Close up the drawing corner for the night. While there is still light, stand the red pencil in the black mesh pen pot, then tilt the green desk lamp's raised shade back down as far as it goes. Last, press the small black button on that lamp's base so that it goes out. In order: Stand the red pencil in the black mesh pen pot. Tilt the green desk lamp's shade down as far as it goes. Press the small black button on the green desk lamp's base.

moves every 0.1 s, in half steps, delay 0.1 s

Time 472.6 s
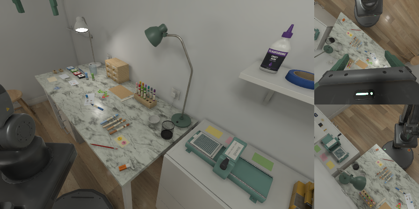C537 R393520411500600500400500498110e384488323

hold
R502502499
R504508499498500501500
R515526494494500502500
R530548490490500503500
R545572483487500504500
R555592481483498507500
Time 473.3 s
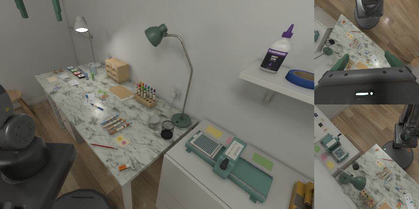C537 R397528410498600495400498498110e382488324

R560604477482494511500
R562608477485492514460
R563610478490488515460
R559612480493484519460
R557612482500482521500
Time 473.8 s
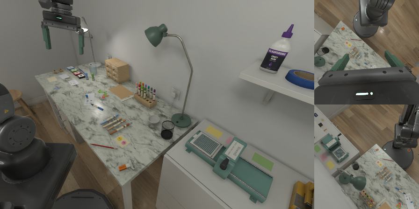C537 R414557404486597481402484491110e381488334

R556612484504480522460
R553610483510476522460
R550608486514474521470
R546606487520472519500
R542602488523470516500
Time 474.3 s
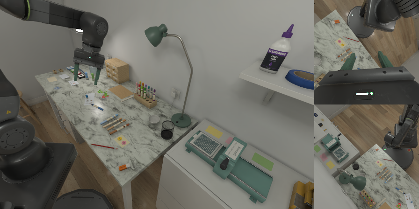C537 R428588399469594484411466469049e392489351

R539598489525470514500
R535594492526470511500
R533594493529470507500
R531592493530468504500
R529590492529466500500
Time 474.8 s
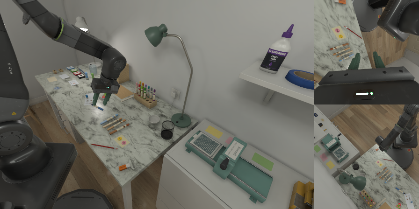C537 R440617397461592498431469434040e409495365

R528590494529466498500
R523590494526466497500
R519592495526464495500
R517594495525462493500
R515598496523462492500
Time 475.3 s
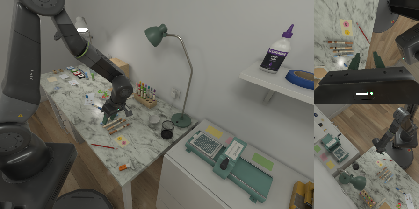C537 R446640395461592507454488412040e428506376

R509604495519464493500
R501606498515466496500
R497596497510472499500
R493578498502482501500
R491554498499492502500
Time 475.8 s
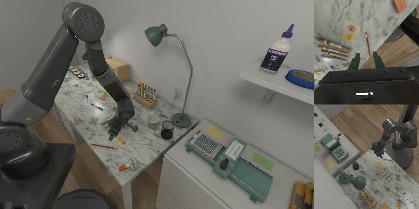C537 R447667395461592508482501402040e446525389

R493528498499498502500
R497510497
hold
hold
hold
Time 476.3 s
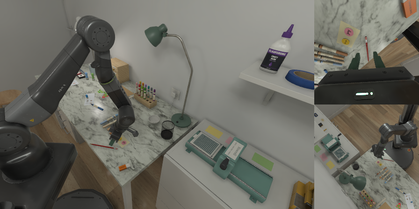C537 R447673394460591507484500401040e448529391

hold
R498498499
R496498499
hold
R498498499
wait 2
R498510499
R496522499
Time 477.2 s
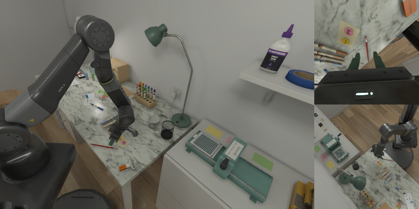C537 R446674394460591507484500401040e448529392

R495540497
R493552498498498501500
R491552498
R492542500
R494528500
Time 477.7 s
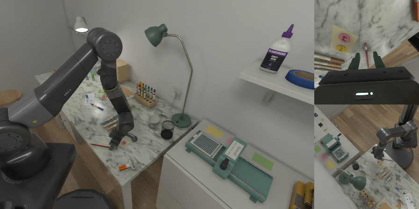C537 R445687394459591505485499401040e454540397

R498516499
hold
R498500499
R498498499500500500460
hold
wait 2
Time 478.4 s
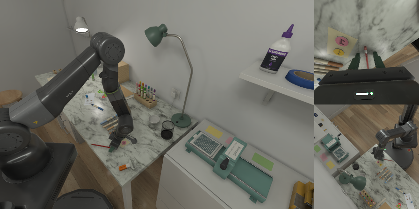C537 R444688394459591505485499401040e454542398

hold
hold
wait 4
R498496499
R500490500
R502474501499500498500
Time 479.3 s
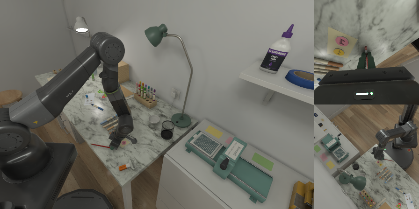C537 R444688394459591505485499401006e454542398

R509456504498500494500
R522436506495498491500
R540420510492496486500
R560416514486498481500
R575416516483502478500
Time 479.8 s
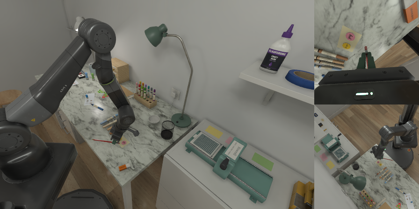C537 R451672396467594501486496401006e443525393

R588418517483506476500
R594420517482508472500
R598422518478510467500
R603422519477512463500
R605424521479516460500
